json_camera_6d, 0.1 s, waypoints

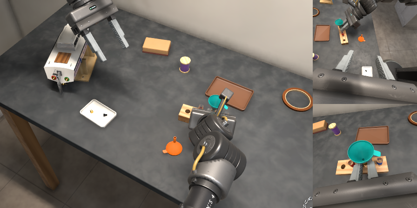R 158 27 929, 19 -20 96, 97 20 -15, 13. L -106 -131 811, 48 84 24, -73 54 -42, 59. Camera 799, 0 -62 -78
{"right": {"position": [0.158, 0.027, 0.929], "rotation": [0.157, -0.960, -0.233, 0.969, 0.195, -0.151], "gripper": 0.013}, "left": {"position": [-0.106, -0.131, 0.811], "rotation": [0.482, -0.029, -0.875, -0.731, 0.537, -0.421], "gripper": 0.059}}

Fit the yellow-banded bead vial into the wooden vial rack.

{"right": {"position": [0.157, 0.029, 0.933], "rotation": [0.157, -0.960, -0.232, 0.969, 0.196, -0.152], "gripper": 0.009}, "left": {"position": [-0.106, -0.131, 0.812], "rotation": [0.476, -0.033, -0.879, -0.731, 0.541, -0.417], "gripper": 0.059}}
